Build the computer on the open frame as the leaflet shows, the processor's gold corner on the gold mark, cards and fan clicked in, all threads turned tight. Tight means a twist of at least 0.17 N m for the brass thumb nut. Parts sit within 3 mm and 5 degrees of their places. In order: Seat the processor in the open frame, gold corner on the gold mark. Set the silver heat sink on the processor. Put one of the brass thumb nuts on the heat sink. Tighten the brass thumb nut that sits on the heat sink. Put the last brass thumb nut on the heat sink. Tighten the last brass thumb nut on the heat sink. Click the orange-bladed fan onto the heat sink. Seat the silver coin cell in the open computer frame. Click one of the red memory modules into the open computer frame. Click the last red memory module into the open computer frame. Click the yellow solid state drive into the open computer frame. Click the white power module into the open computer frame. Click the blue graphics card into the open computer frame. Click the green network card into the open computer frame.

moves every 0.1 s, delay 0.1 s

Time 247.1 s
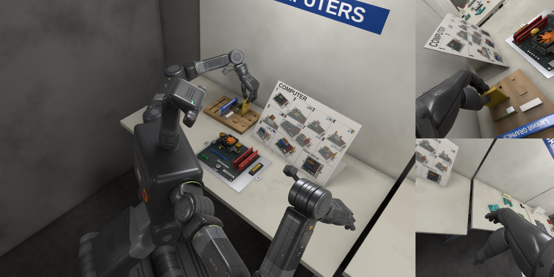C544 R579694370500600500593500537096t515488623i521606624m504606625r487607622l472604602e527706321 L551747582500600500425499566000t515460624i524446626m505445625r490458556l478458551e463713578

L499480499
hold
hold
L500491500
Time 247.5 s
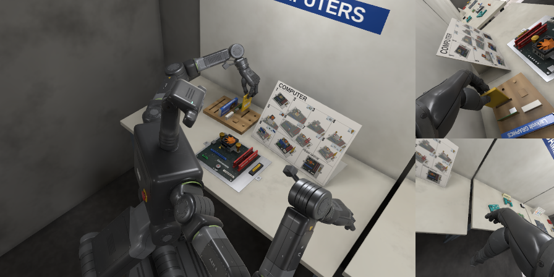C544 R579694370500600500593500537096t515488623i521606624m504606625r487607622l472604602e527706321 L551741582499600500424499566000t515460624i524446626m505445625r490458556l478458551e464711578

L500485500
L499487500
hold
hold
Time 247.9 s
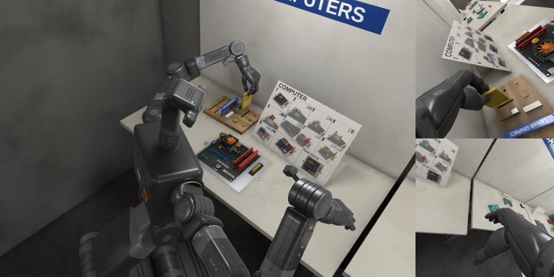C544 R579694370500600500593500537096t515488623i521606624m504606625r487607622l472604602e527705321 L551737582500600500425499566000t515460624i524446626m505445625r490458556l478458551e465710578

hold
B500497503
B500489511
B500476523
B500463535
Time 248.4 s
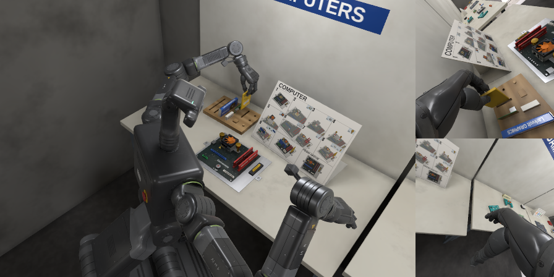C544 R581694371500600500592500539096t515488623i521606624m504606625r487607622l472604602e529706320 L549738582500600500423500564000t515460624i524446626m505445625r490458556l478458551e464710576

B501453545
B502445553
B502439558
B502436561
